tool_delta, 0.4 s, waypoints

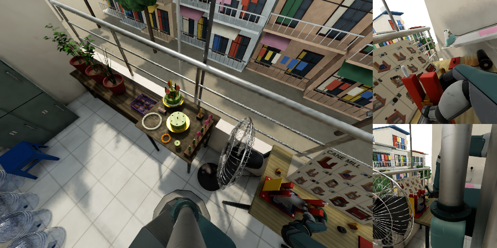R 642 781 -66, 49 49 72, 83 0 -56, 28, tips 15 25 124, 21 69 126, 4 68 125. Base. Head 125 61. Camera 895, 0 87 49, 100 0 0

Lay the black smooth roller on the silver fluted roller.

R495499462497500502501t500500500i500500500m500500500 B499500500 E500500
